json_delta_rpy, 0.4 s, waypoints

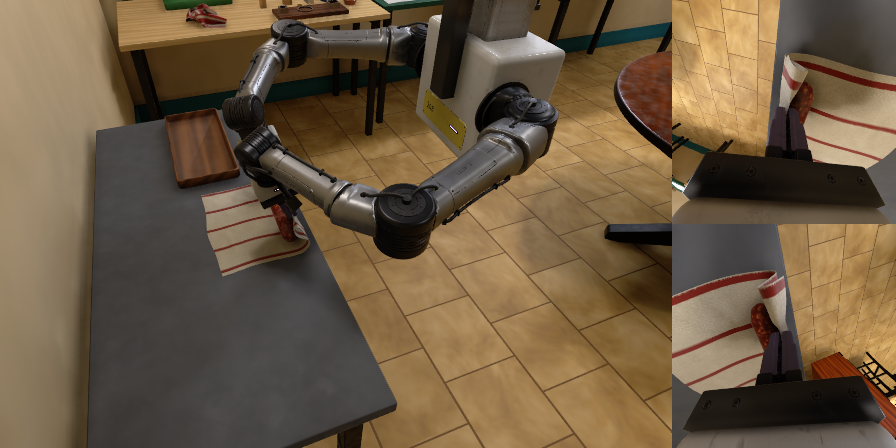R 529 -49 89, -30 0 -95, -95 -1 30, 2. L 528 119 92, -30 -1 -95, 95 2 -30, 2. Camera 671 868 738, -24 -70 -68, -95 32 1

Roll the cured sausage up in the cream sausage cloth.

{"right": {"position": {"x": 38.1, "y": 1.0, "z": -36.3}, "rotation": {"roll": -0.6, "pitch": 12.6, "yaw": -0.1}, "grip": 0.00}, "left": {"position": {"x": 39.8, "y": 1.1, "z": -38.3}, "rotation": {"roll": 0.0, "pitch": 12.5, "yaw": 0.0}, "grip": 0.05}}
